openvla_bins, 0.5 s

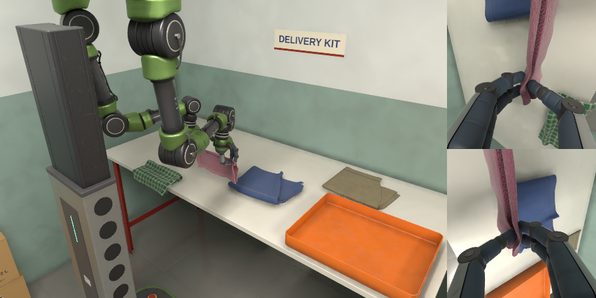R 40 48 1539, 35 62 70, 57 -74 36, 1, tips 0 -15 143, 12 2 146, -12 3 147. L -108 -7 1661, 35 62 71, -57 74 -36, 2, tips 0 16 144, 12 -3 147, -12 -3 147. Base. Camera 1704, -2 -90 -43

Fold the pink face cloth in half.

128 128 128 128 128 128 0 128 128 128 128 128 128 128 128 128 128 128 128 128 128 128 0 128 128 128 128 128 128 128 128 128 128 128 128
